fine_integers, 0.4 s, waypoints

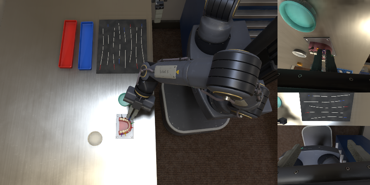R 355 -131 292, 0 0 -100, 0 -100 0, 110. L 478 193 41, 42 51 -75, -87 46 -18, 7. Camera 461 345 860, -3 -29 -96, -99 10 0
35503,-13090,29201,31410,8,-24,11000,47777,19273,4103,-13283,20495,2760,745

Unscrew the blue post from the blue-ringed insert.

35490,-13074,29213,31408,6,-9,11000,47574,19141,4338,-5276,24451,5832,873
